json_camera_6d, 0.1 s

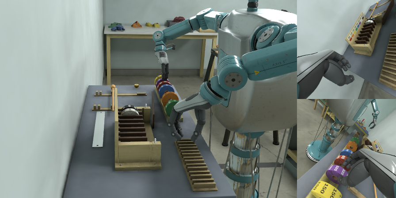R 84 -124 1837, -2 94 33, 10 33 -94, 36, tips 15 21 124, 24 72 126, 7 72 125. L 105 100 911, -2 94 34, 91 16 -37, 24, tips 15 -27 124, 24 -66 125, 6 -67 126. Base. Camera 601, 3 -94 -34
{"right": {"position": [0.084, -0.124, 1.837], "rotation": [0.995, -0.012, 0.102, 0.100, 0.333, -0.938], "gripper": 0.036, "thumb": [0.015, 0.021, 0.124], "index": [0.024, 0.072, 0.126], "middle": [0.007, 0.072, 0.125]}, "left": {"position": [0.105, 0.100, 0.911], "rotation": [0.406, -0.301, 0.863, 0.913, 0.158, -0.375], "gripper": 0.024, "thumb": [0.015, -0.027, 0.124], "index": [0.024, -0.066, 0.125], "middle": [0.006, -0.067, 0.126]}, "base": [0.000, 0.000, 0.000]}

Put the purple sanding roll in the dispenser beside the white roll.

{"right": {"position": [0.084, -0.114, 1.842], "rotation": [0.995, -0.011, 0.101, 0.099, 0.334, -0.937], "gripper": 0.036, "thumb": [0.016, 0.021, 0.124], "index": [0.024, 0.073, 0.125], "middle": [0.007, 0.072, 0.125]}, "left": {"position": [0.105, 0.100, 0.910], "rotation": [0.406, -0.301, 0.863, 0.913, 0.158, -0.375], "gripper": 0.024, "thumb": [0.015, -0.028, 0.124], "index": [0.024, -0.066, 0.125], "middle": [0.006, -0.067, 0.126]}, "base": [0.000, 0.000, 0.000]}
